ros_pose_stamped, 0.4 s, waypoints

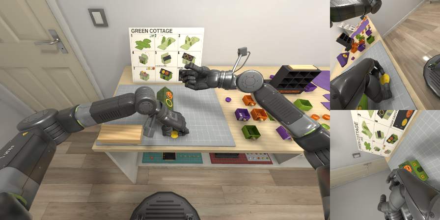R 516 -58 250, 0 94 34, 64 26 -72, 22, tips 16 21 106, 17 73 108, 7 44 74, -10 40 66, -21 39 60. L 376 -42 16, 0 0 -100, 1 100 0, 15, tips 18 -26 107, 17 -66 108, 7 -45 63, -10 -43 56, -22 -42 51. Base. Head 0 45. Camera 109 -1 493, 65 0 -76, 0 -100 0
right_pose: {position: {x: 0.5159, y: -0.0583, z: 0.2498}, orientation: {x: -0.538, y: -0.194, z: -0.282, w: 0.770}}
right_gripper: {position: 0.0223}
right_thumb: {thumb_x: 0.0162, thumb_y: 0.0210, thumb_z: 0.1064}
right_index: {index_x: 0.0169, index_y: 0.0730, index_z: 0.1075}
right_middle: {middle_x: 0.0065, middle_y: 0.0438, middle_z: 0.0738}
right_ring: {ring_x: -0.0100, ring_y: 0.0400, ring_z: 0.0657}
right_little: {little_x: -0.0212, little_y: 0.0393, little_z: 0.0597}
left_pose: {position: {x: 0.3760, y: -0.0419, z: 0.0162}, orientation: {x: -0.004, y: -1.000, z: -0.002, w: 0.000}}
left_gripper: {position: 0.0150}
left_thumb: {thumb_x: 0.0175, thumb_y: -0.0258, thumb_z: 0.1070}
left_index: {index_x: 0.0172, index_y: -0.0663, index_z: 0.1083}
left_middle: {middle_x: 0.0066, middle_y: -0.0453, middle_z: 0.0626}
left_ring: {ring_x: -0.0099, ring_y: -0.0433, ring_z: 0.0557}
left_little: {little_x: -0.0220, little_y: -0.0418, little_z: 0.0506}
base: {forward: 0.0000, left: 0.0000, turn_left: 0.000}
head: {pan: -0.001, tilt: 0.787}

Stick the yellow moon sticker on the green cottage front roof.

right_pose: {position: {x: 0.5162, y: -0.0586, z: 0.2497}, orientation: {x: -0.539, y: -0.194, z: -0.281, w: 0.770}}
right_gripper: {position: 0.0228}
right_thumb: {thumb_x: 0.0162, thumb_y: 0.0213, thumb_z: 0.1059}
right_index: {index_x: 0.0169, index_y: 0.0727, index_z: 0.1084}
right_middle: {middle_x: 0.0065, middle_y: 0.0435, middle_z: 0.0735}
right_ring: {ring_x: -0.0100, ring_y: 0.0399, ring_z: 0.0657}
right_little: {little_x: -0.0208, little_y: 0.0393, little_z: 0.0597}
left_pose: {position: {x: 0.3750, y: -0.0407, z: 0.0083}, orientation: {x: -0.001, y: -1.000, z: 0.004, w: 0.002}}
left_gripper: {position: 0.0000}
left_thumb: {thumb_x: 0.0174, thumb_y: -0.0333, thumb_z: 0.1027}
left_index: {index_x: 0.0184, index_y: -0.0585, index_z: 0.1058}
left_middle: {middle_x: 0.0066, middle_y: -0.0445, middle_z: 0.0631}
left_ring: {ring_x: -0.0100, ring_y: -0.0435, ring_z: 0.0556}
left_little: {little_x: -0.0215, little_y: -0.0420, little_z: 0.0513}
base: {forward: -0.0002, left: -0.0004, turn_left: 0.000}
head: {pan: 0.001, tilt: 0.786}
